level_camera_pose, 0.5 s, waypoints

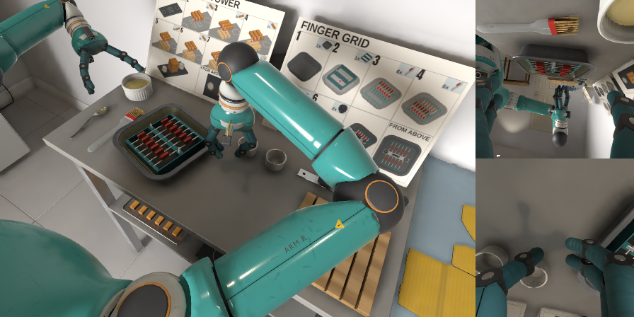R -1 507 429, -5 100 2, -99 -5 10, 26, tips 0 -22 145, 12 21 147, -12 21 147. L -318 471 655, 62 49 -61, 68 6 73, 126, tips 0 75 146, 12 -73 146, -12 -73 146. Camera 594, 3 78 63, 100 -4 0
R500627357495600502401495510026t500500500i500500500m500500500 L421618414562549439568506573126t500500500i500500500m500500500

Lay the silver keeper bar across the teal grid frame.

R532629354497600501411498454025t500501500
